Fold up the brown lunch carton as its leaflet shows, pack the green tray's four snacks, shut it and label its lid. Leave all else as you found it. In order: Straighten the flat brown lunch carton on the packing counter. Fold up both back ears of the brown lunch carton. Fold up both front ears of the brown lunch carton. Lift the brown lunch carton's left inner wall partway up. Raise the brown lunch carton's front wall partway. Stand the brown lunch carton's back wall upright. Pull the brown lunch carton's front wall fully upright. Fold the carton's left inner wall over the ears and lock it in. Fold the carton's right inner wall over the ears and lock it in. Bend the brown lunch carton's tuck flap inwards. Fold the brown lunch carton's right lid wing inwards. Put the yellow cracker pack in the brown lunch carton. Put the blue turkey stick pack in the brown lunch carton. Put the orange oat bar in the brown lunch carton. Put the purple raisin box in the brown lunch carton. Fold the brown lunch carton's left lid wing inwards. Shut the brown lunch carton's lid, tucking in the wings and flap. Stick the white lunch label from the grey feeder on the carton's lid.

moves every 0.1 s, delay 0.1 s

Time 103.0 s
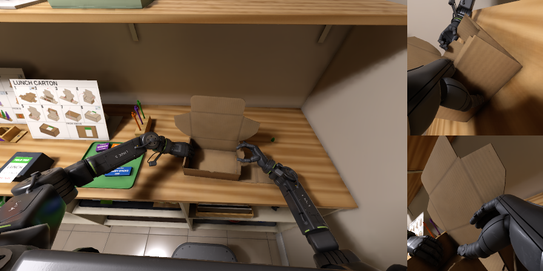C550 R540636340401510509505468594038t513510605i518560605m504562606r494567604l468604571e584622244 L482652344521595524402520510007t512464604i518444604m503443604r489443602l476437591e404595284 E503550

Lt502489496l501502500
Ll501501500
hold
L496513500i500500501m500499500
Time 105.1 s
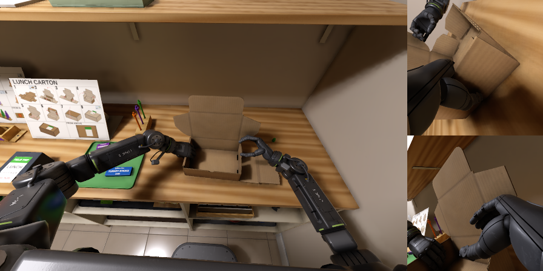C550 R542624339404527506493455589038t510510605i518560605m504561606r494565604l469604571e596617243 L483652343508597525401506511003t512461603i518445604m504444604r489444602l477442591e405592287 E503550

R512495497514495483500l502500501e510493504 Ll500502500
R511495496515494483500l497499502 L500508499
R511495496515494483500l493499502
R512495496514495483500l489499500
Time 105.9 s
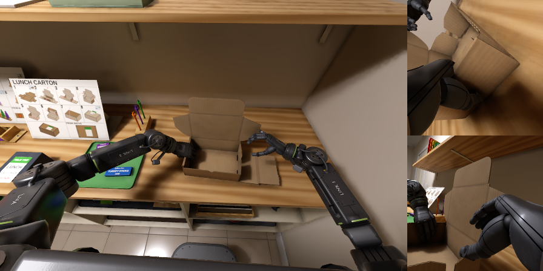C550 R551621336421561511460437566038t510510605i518560605m504561606r494565604l460602572e604610245 L483652343507596526401504510003t512461603i518446604m504444603r489444602l477443591e405592287 E503550

R511496496514495483500l510506492
R512497496513494483500l509505492
R513499496512495482500l504504493
R515504497510495481500l502504493
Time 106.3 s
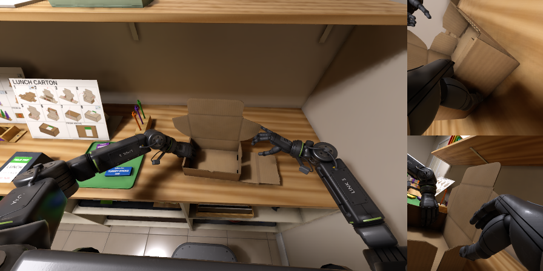C550 R555620335434573517443437552038t510510605i518560605m504561606r494565604l471608566e608606245 L483652343507596526401504510003t512461603i518446604m504444603r489444602l477443591e405592287 E503550

R518509497508496480500l499503494
R520516498505497479500l495501496
R522522498502498478500l491498502e511487500
R524527499499499478500l489495506e509488502
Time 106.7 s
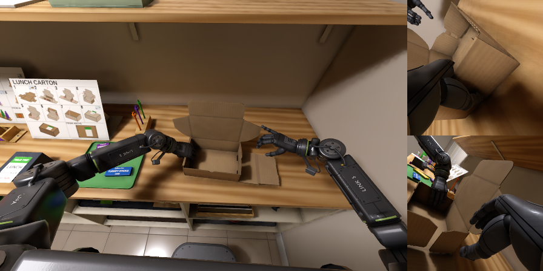C550 R562624334453586522427448544038t510510605i518560605m504561606r494565604l469610562e613601244 L483652343507596526401504510003t512461603i518446604m504444603r489444602l477443592e405592287 E503550

R525529500498500477500l496495507
R525530500497500477500l503496506
R525530500497500477500l507498504
R525530500497500478500l505499502
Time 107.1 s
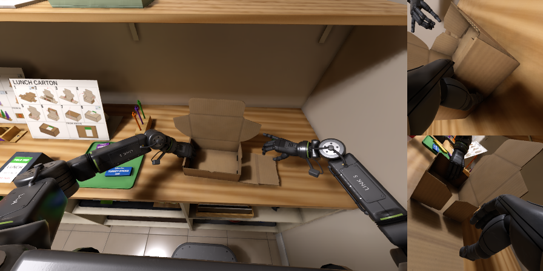C550 R572635334478596520415472544038t510510605i518560605m504561606r494565604l464604570e616597246 L483652343506596526401504510003t512461603i518446604m504444603r489444602l477443592e405592287 E503550

R523529500498500479500
R516520500499500485500
hold
hold
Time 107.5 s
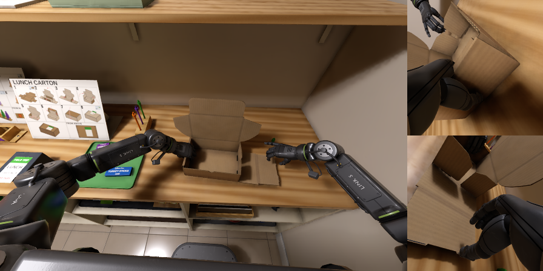C550 R580645334500598517411492545038t510510605i518560605m504561606r494565604l467604571e617596247 L483652343506596526401504510003t512461603i518446604m504444603r489444602l477443592e405592287 E503550

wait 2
Rt500499500i500501501m500499499
Rt500495500i499508502m500492495r500497500l501499502
Rt501488500i497519501m500482483r498478488l503485511
Rt502483498i496525498m501477467r497468470l510449513
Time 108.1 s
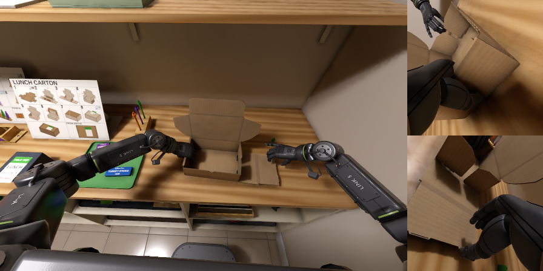C550 R580645334501598517411493545041t510507605i517565607m504557603r493563604l468603572e617596247 L483652343506596526401504510003t512461603i518446604m504444603r489444602l477443592e405592287 E503550

Rt502484498i496521497m501484463r498475459l514432488
Rt502490498m501493477r500489467l511447469
Rr501500482l506476468
Rm500500496r500500491l501496485
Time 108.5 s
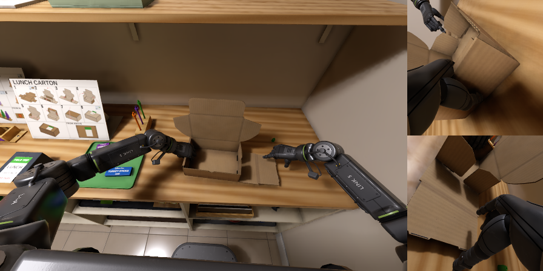C550 R580645334501598517411493545060t512490603i513588604m505536566r491533562l482534561e617596247 L483652343506596526401504510003t512461603i518446604m504444603r489444602l477443592e405592287 E503550

Rr500500495
Rr500500497l500500498
Rt500508501i500495501l500500497
Rt500512497i500490496
